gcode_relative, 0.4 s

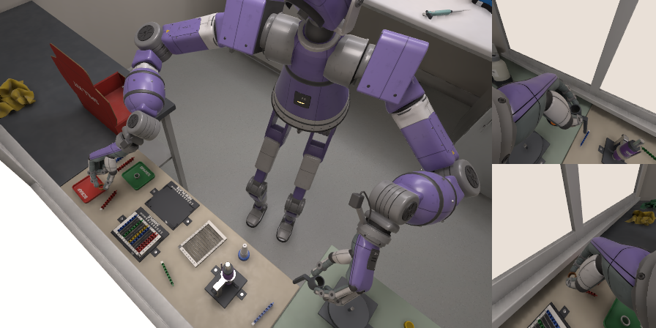R 534 -421 945, 65 15 -75, 22 -97 0, 6, tips 16 32 124, 16 61 125, 7 45 64, -10 43 57. L 540 224 1078, 36 -55 -75, -84 -54 0, 21, tips 15 -29 125, 21 -65 125, 4 -65 125, -12 -60 122. Base. Camera 751 128 1737, -51 -22 -83, -45 89 4

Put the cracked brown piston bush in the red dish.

T1 G91 G1 X-7.0 Y-71.2 Z-46.5 A0.2 B-0.1 C-2.4 S0.0
T2 G91 G1 X0.0 Y0.0 Z0.0 A0.0 B0.0 C0.0 S5.8
